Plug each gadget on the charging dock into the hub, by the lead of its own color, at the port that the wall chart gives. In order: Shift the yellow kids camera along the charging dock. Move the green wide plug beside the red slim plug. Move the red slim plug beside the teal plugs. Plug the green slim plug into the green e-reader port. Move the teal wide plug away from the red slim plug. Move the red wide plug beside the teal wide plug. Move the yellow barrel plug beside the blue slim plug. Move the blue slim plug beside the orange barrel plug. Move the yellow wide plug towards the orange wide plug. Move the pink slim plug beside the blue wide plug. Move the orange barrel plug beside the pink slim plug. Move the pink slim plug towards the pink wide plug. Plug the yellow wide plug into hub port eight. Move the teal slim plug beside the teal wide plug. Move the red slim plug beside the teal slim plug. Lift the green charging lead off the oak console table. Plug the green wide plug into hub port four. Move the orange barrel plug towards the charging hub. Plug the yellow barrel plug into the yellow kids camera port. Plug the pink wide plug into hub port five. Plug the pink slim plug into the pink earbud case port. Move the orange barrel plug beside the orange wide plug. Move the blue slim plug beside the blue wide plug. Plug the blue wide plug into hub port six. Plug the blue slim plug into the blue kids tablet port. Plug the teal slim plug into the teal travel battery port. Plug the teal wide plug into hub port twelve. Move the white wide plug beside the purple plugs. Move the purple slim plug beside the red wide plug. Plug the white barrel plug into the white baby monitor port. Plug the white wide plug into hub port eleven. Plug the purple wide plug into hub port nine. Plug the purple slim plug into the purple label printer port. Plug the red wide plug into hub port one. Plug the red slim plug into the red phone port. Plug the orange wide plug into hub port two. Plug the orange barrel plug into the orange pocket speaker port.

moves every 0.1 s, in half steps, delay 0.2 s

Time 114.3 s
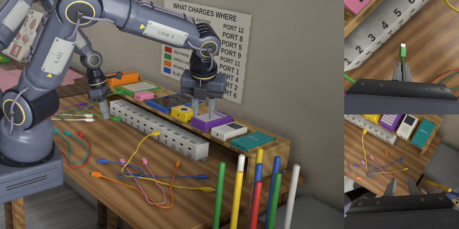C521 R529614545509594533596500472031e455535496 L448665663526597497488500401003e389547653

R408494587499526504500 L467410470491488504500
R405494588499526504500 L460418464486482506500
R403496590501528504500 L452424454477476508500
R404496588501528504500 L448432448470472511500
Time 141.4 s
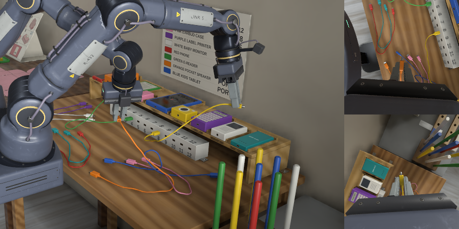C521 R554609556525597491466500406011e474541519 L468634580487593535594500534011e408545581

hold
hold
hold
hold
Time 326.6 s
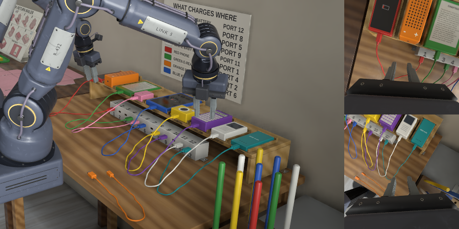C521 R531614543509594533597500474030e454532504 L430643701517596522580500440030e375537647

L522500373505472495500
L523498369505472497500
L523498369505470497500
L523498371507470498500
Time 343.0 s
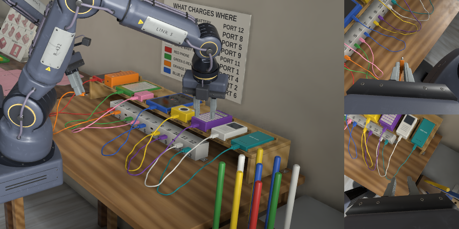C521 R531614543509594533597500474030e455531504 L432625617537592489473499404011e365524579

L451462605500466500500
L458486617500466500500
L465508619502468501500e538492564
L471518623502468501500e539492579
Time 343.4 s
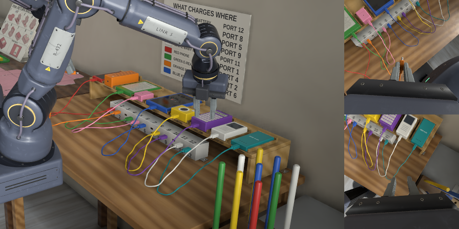C521 R531614543509594533597500474030e455531504 L422614636538592498496499400011e362524579

L471520621502468501500e540498581
L471520621502468501500e541502584
L474522619502468501500
L483530616502468499500
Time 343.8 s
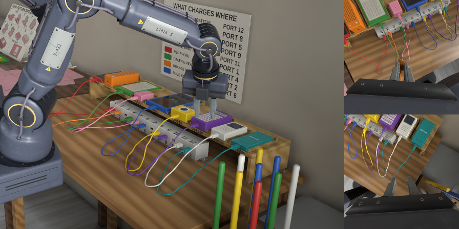C521 R531614543509594533597500474030e455532504 L416617661537593506519499402011e370522595

L499542612502468499500
L526556596502468501500
L549568578502470501500
L563576567502472499500
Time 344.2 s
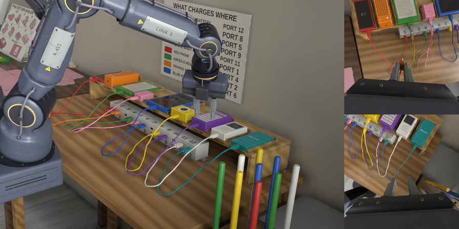C521 R531614543509594533597500474030e454531504 L413624685535593515541499409011e381526613

L564574563502474499500
L559562556501480498500
L555546548501488498500
L551530543501494498500
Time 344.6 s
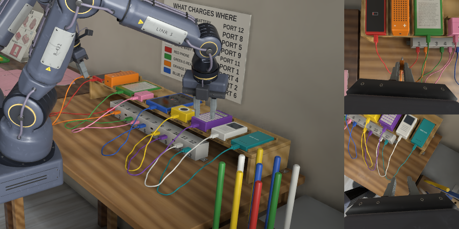C521 R531614543509594533597500474030e454531504 L424639701530593523559500420011e400538625

L544518535
L528508520
hold
hold
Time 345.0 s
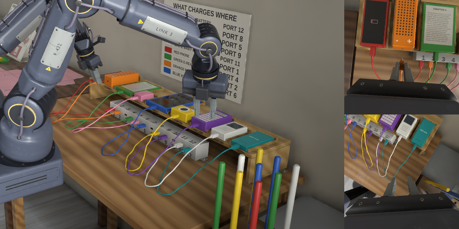C521 R531614543509594533597500474030e454531504 L435647710529593524564500423011e410549631

hold
L504498507
L510498515
L514498516
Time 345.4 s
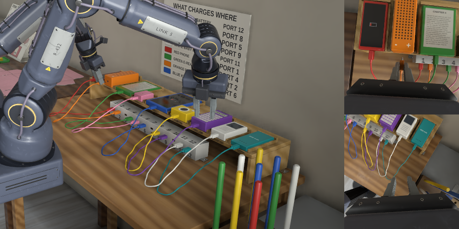C521 R531614543509594533597500474030e454531504 L436647711530592524564500423011e410550631

L513498514
L513500512
L517500515
L520500518
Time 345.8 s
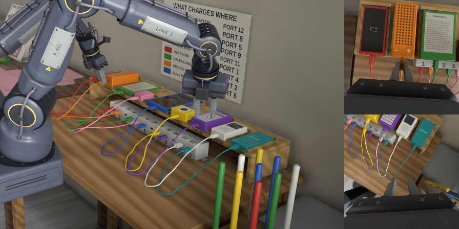C521 R531614543509594533597500474030e454531504 L439647713529593524564500423011e412553633

L523500521
hold
hold
L508500508
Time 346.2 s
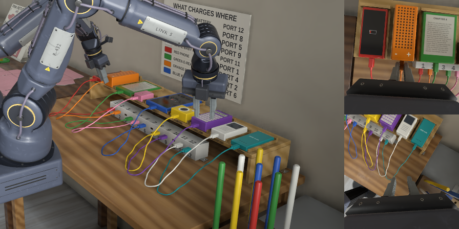C521 R530614543509594534597500474030e455532504 L440647715528593523564499423011e413555634

L500500500e490486497
L498500499e490488497
Le496496501
hold
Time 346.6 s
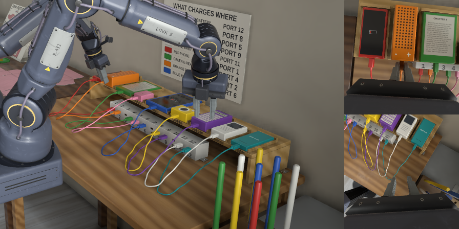C521 R531614543509594533597500474030e455532504 L440647715529593524564500423011e413554634

hold
L500500500501500498512
hold
hold
hold
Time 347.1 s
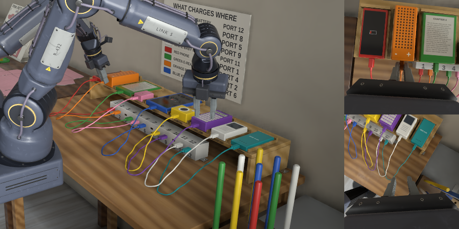C521 R531614543509594533597500474030e454532504 L440647715529593524564500423011e412554634

L498498499
hold
R501494513500492500540 L495486496500500500505
R505484535498478499540 L489466493
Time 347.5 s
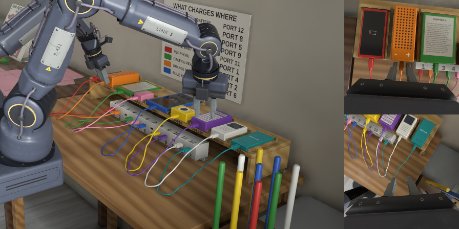C521 R531614543509594533597500474030e454531504 L441647715530592524564499423023e412554634

R513472566496460501540 L484440491500510500540
R518460594494442500540 L478418490499530502540
R523452614494432498540 L475412493499550504540
R522450618494430498540 L476420496498566506540
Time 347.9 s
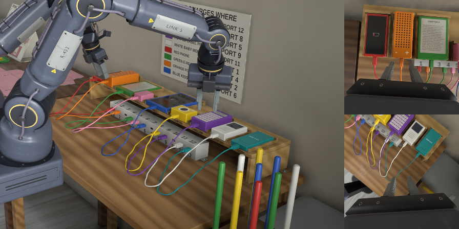C521 R533610552501595533600500495038e459534505 L438638713531592523560500420049e410550631

R519458605494436498540 L475428499496574507539
R515466583496450499536 L475428499498578506500
R507478550499470498500 L476430498498576506500
R501490519501486498500 L476430498500576506500
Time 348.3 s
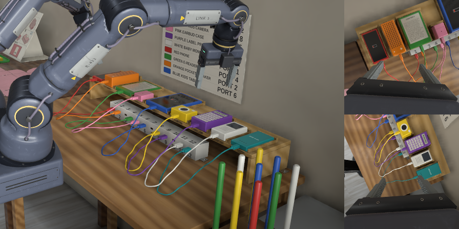C521 R538601575488596526591501542096e476544518 L434622713533594505516500401107e399543635

L478432498500574506500
L480434499501572504500
L482444499501562504500
R498498499 L486458498501546502500
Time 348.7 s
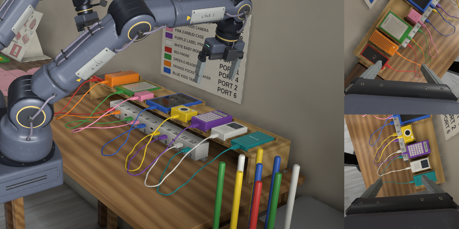C521 R539599580486596524586500550110e480547524 L429607713528595489462500408110e393542643

L490474497501530502500
L494488498
hold
hold
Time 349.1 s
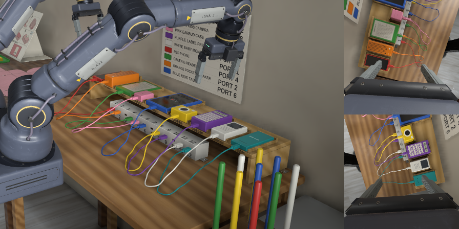C521 R539599580486596524587500550110e480547524 L427599713521596482436500423110e391545648

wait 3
R499498498 L499500498
hold
L499498498
hold
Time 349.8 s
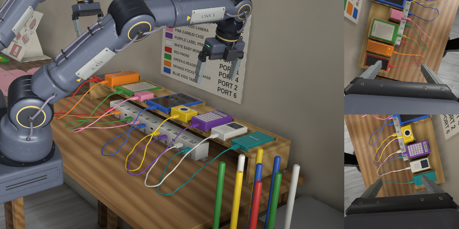C521 R539599580486596524587500550110e480547524 L427600712521596482436499423110e391545648

hold
hold
hold
hold
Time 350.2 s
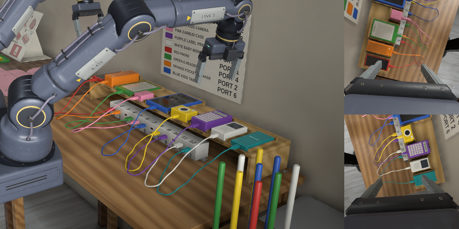C521 R539599579486596524587500550110e480548524 L427599712521596482436500423110e391545648

hold
hold
hold
hold
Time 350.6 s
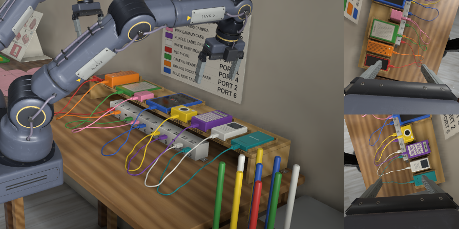C521 R539599579486596524587500550110e480548524 L427599712521596482436500423110e391545648

done
